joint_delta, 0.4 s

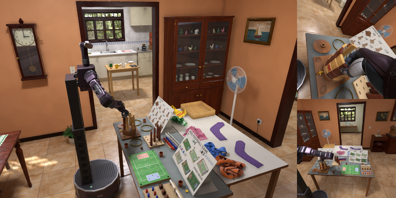R joints 31 66 -80 119 28 -34 35, 334 -177 216, -8 0 -100, 78 63 -7, 5, tips 15 33 105, 18 52 104, 3 49 102, -9 34 56, -18 33 50. Torso joints 926. Base. Camera -9 -1904 1127, 31 87 -38, 94 -34 -2

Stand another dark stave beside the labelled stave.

R518557514549535489507524t499487500i501509501m501510503r500500500l500500501 B500500500
